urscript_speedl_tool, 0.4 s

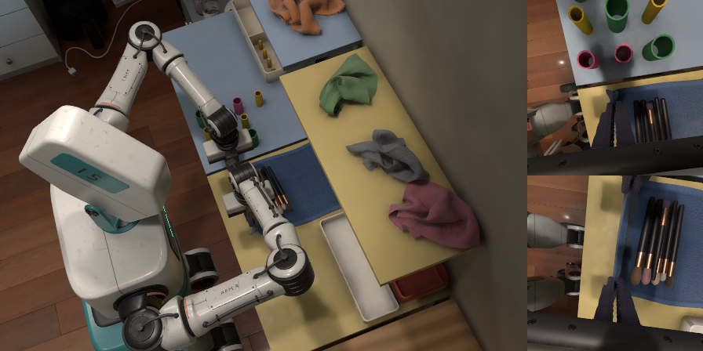R -155 1470 637, -2 100 0, 94 2 34, 6. L -212 1469 797, -2 100 0, 94 2 33, 5. Base. Camera 1515, -8 88 47, 100 9 0

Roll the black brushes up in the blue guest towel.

speedl(in_tool([-0.001, 0.057, -0.032, 0.18, 0.00, 0.02]), a=5) # right
rq_move(245) # right
speedl(in_tool([0.000, 0.055, -0.030, 0.18, 0.00, 0.00]), a=5) # left
rq_move(246) # left
set_base([0.000, 0.000, 0.000])
